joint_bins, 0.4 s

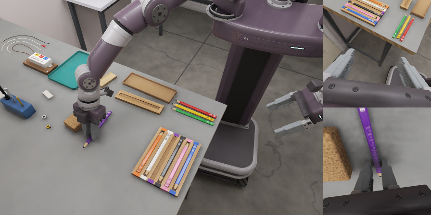R joints 39 75 19 38 15 36 -43, 537 -537 822, 27 -3 -96, 13 99 0, 22. L joints 2 18 54 101 97 46 4, 387 39 946, 20 -70 -68, -98 -20 -8, 94. Torso joints 771. Camera 899 -180 1522, -61 -17 -78, -29 96 1

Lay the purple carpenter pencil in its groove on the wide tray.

128 131 127 126 128 128 128 59 128 128 128 128 128 128 128 255 128
